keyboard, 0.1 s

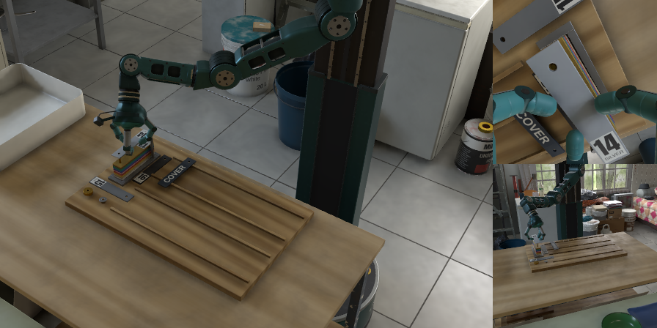R -297 1215 1537, 1 100 0, 6 0 100, 40, tips 0 -28 135, 26 15 137, -23 13 136. Base. Camera 1326, 2 64 77, 100 -3 0

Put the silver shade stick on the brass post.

> x15
